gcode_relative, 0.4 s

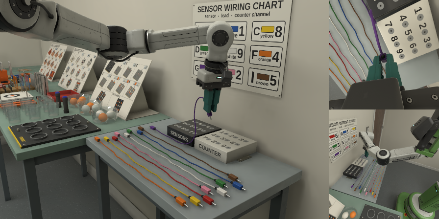R 870 -11 169, 3 16 -99, 99 -17 0, 11. Base. Camera 289 -680 418, 50 82 -28, 85 -52 0

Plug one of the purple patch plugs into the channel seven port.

G91 G1 X-0.2 Y23.8 Z0.8 A3.0 B-0.4 C-0.5 S0.0
